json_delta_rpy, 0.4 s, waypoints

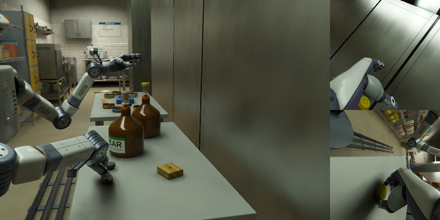R 464 -137 17, 48 28 -83, -50 87 0, 25, tips 15 18 124, 15 73 125, 6 44 69, -10 40 61, -20 39 55. L 643 367 420, 83 -56 0, -52 -77 -36, 96, tips 15 12 123, 21 -106 124, 4 -106 125, -13 -107 122, -28 -104 102. Camera 462 -1131 479, 22 95 -21, 97 -22 0

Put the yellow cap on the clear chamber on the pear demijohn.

{"right": {"position": {"x": 4.4, "y": 19.5, "z": 70.0}, "rotation": {"roll": 0.0, "pitch": -0.2, "yaw": 0.0}, "grip": 0.10, "thumb": {"thumb_x": 0.9, "thumb_y": 10.4, "thumb_z": -1.5}, "index": {"index_x": 1.1, "index_y": -10.5, "index_z": -1.8}, "middle": {"middle_x": 0.0, "middle_y": 0.0, "middle_z": -4.3}, "ring": {"ring_x": 0.0, "ring_y": 0.5, "ring_z": -3.2}, "little": {"little_x": -0.1, "little_y": 0.5, "little_z": -2.1}}, "left": {"position": {"x": -0.7, "y": 0.5, "z": 0.1}}}
